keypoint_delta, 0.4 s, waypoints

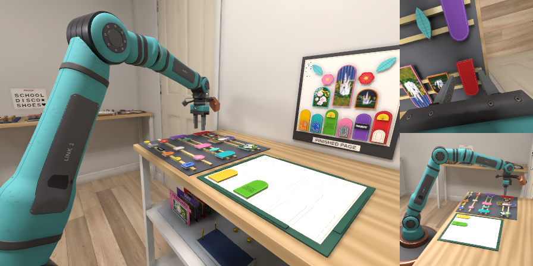R -1 201 1002, 0 100 0, -61 0 79, 54. Base. Camera 249, 0 23 97, 100 -1 0

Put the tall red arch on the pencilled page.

R501525501499501500498500500 B500500500
